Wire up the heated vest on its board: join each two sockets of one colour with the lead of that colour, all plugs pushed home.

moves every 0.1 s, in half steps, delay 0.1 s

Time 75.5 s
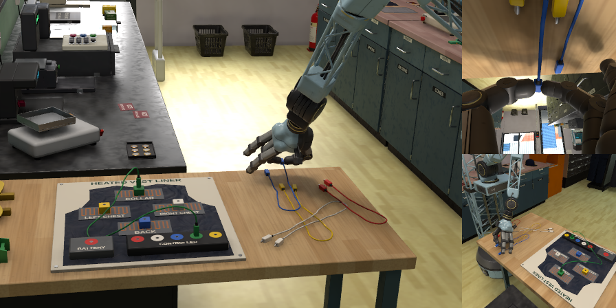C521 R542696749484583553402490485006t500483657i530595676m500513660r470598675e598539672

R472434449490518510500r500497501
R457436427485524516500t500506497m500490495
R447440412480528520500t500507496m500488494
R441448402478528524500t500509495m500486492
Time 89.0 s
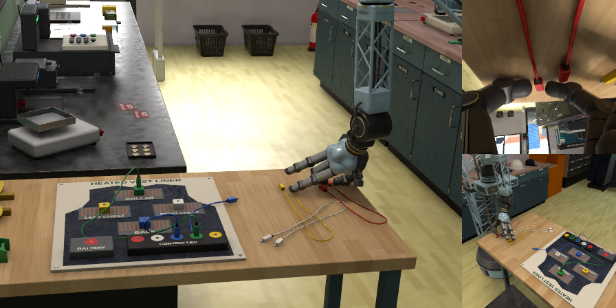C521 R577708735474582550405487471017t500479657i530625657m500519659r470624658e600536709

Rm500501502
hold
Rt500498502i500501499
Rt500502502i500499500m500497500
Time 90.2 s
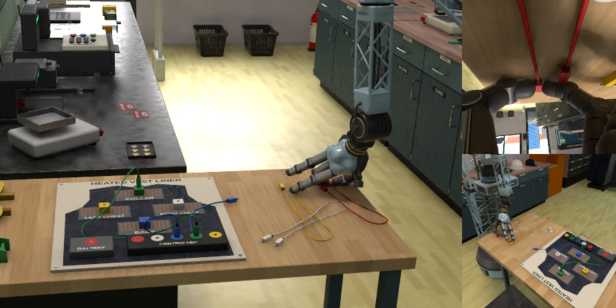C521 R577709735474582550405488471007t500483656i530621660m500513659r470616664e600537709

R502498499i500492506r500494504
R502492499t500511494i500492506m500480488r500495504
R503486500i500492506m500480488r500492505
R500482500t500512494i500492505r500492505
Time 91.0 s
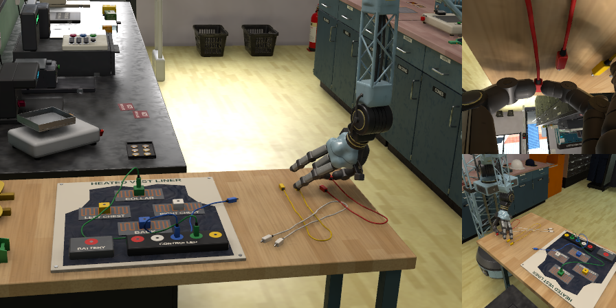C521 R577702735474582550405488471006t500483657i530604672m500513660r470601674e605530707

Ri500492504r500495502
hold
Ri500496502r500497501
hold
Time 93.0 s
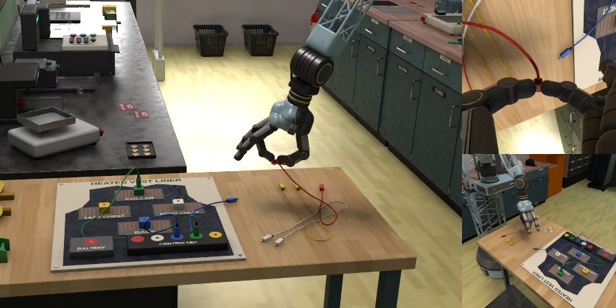C521 R528677694471596502405471514005t500484657i530595676m500512660r470595676e618522717

R396492415460520510500e456556561
R397496417460520510500e452562556
R397496417458518511500
R397498417458518511500
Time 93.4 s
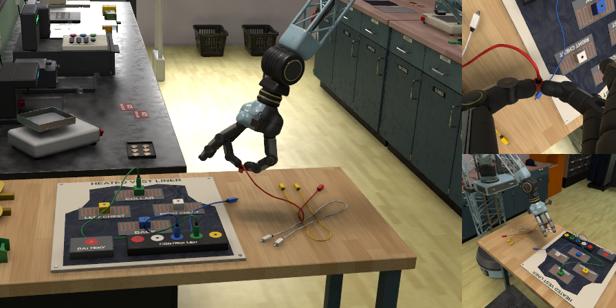C521 R506675675464591480411472536005t500484657i530595676m500512660r470595676e607534727

R396502415460520510500
R396504415460520510500
R398506414460520510500
R399508416458520511500
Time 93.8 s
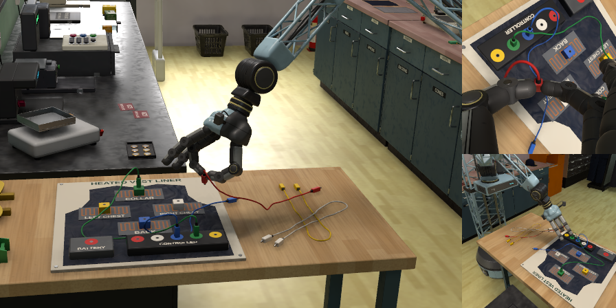C521 R483674656454580461419480555005t500484657i530595676m500512660r470595676e595551731

R398512414458520511500
R400518417460518510500
R408524421464518509500
R420530430467516510500
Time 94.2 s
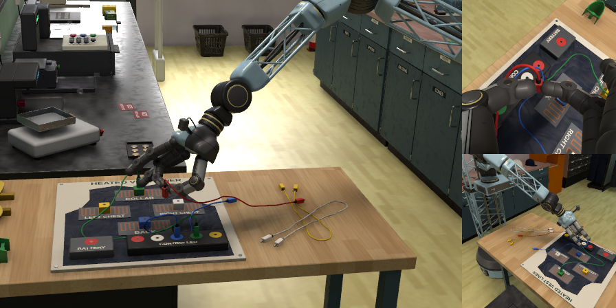C521 R462677638444564448428493569005t500484657i530595676m500512660r470595676e583573730

R438536444473512508500
R460540463481510504500
R481534482
R497526492497502502500
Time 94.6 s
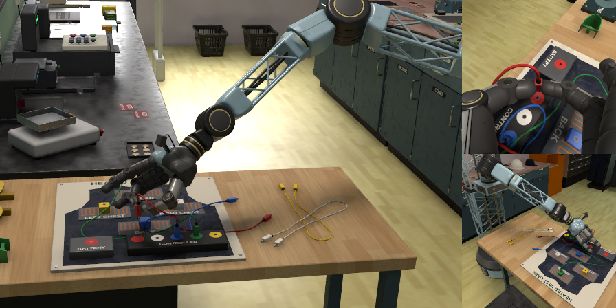C521 R452683629439555444433501574005t500484657i530595676m500512660r470595676e577589728

R502514499t500511495i500499500m500481489r500499500
Rt500507497i500497501m500486493r500497501
R502502499t500506498i500498501m500489495r500498501
Ri500500501m500489494
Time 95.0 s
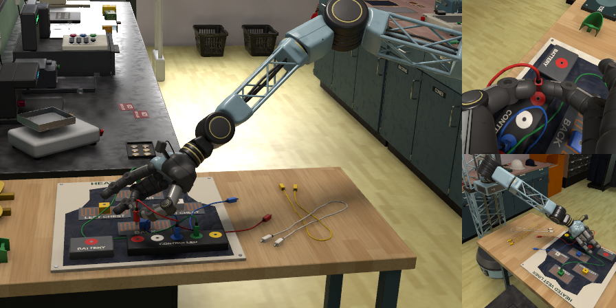C521 R452685629438555443433501574006t500484657i530593677m500513661r470593677e577591728

Rt500506497i500501500r500501500
R503502500
R501510502499500498500
R500518503
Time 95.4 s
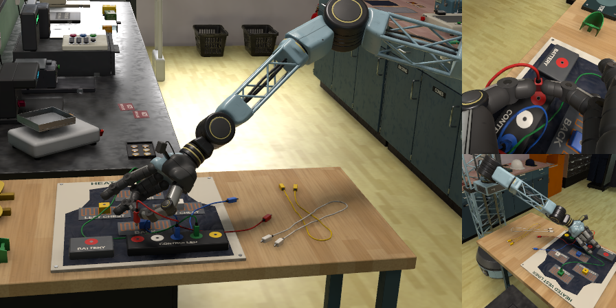C521 R452686629438555443433501574006t500484658i530593677m500513661r470594677e576592728

R501524504499500496500
R502524503
R501524502
R501522502
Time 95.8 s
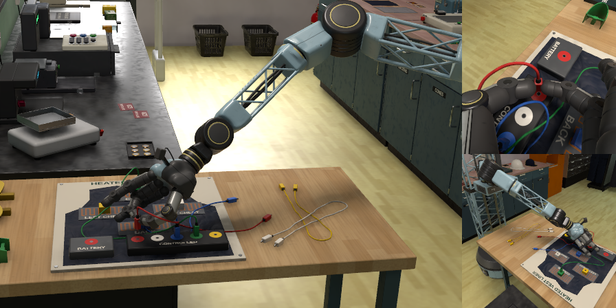C521 R452691630440556443433503574006t500484658i530593677m500513661r470594677e576596729

R500516500
R500510500
R500510500
R500510500
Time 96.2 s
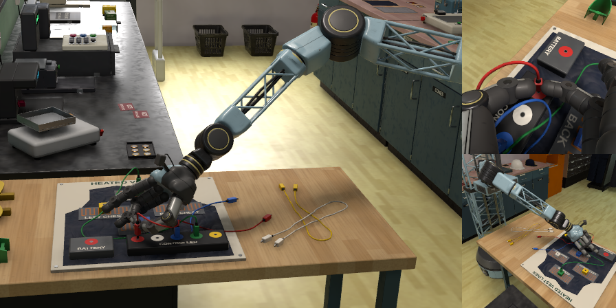C521 R452694630440556443433503574006t500484658i530593677m500513661r470594677e575598729

R501508502t500507496i500501499m500487492r500501500
R501508502t500509495m500485491
Rt500510495m500483490
Rt500511494m500481488
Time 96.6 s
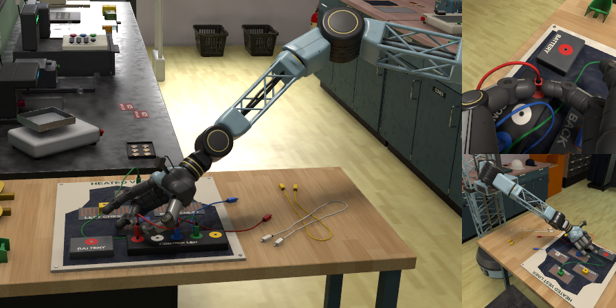C521 R452695630439556443433503574005t500484657i530594676m500512661r470595677e575599729

R502504499t500512494m500479487
Rt500513493m500477486
R502506499
R502508499
R500512497
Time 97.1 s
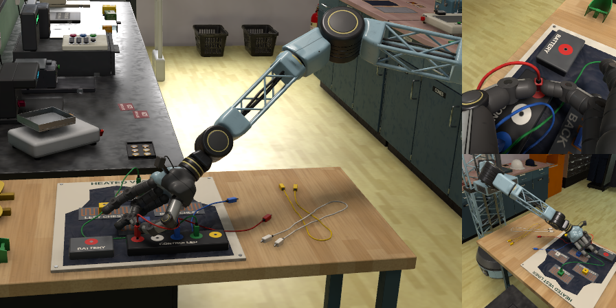C521 R452695630439556443433503574005t500484657i530594676m500512661r470595677e575599729

R500516497
R500518497
R500522497
R500524497
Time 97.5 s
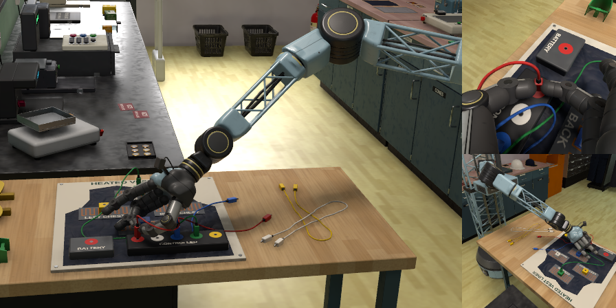C521 R452696630439556443433503574005t500484657i530594676m500512660r470595677e575600728

R499526496
R499526496
hold
hold
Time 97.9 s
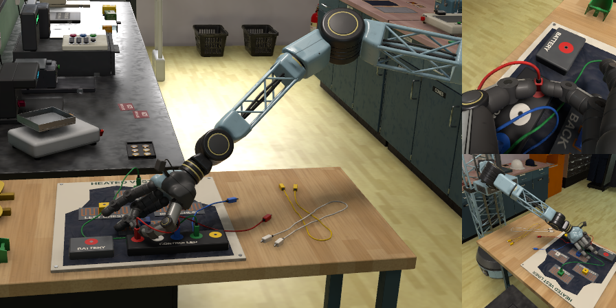C521 R452697630438556444433501575005t500484657i530594676m500512660r470595676e575599727

hold
R500512497
R500502497t500511494i500505498m500481488r500503498
R500500497t500504497i500515492m500492494r500512494
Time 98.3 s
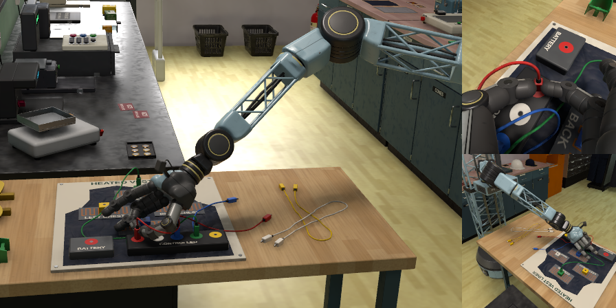C521 R452697630439556445433501575005t500484657i530594676m500512661r470595676e575598727

Rt500497500i500525485m500503499r500524485
R505496504496500498500t500496501m500506500r500519488
R513486510t500495501i500515489m500506500r500517488
R522468519502498499500i500509493r500511491
